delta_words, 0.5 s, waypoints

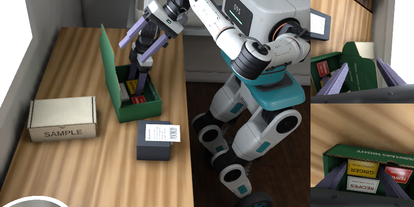R -53 1003 1239, -20 98 -6, 30 0 -95, 91. L -48 726 1075, -67 71 -21, -68 -70 -21, 84. Base. Camera 1024, 2 66 75, 100 -3 0

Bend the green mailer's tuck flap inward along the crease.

R left 1 up 73 cw 1 L left 1 away 1 B500500500
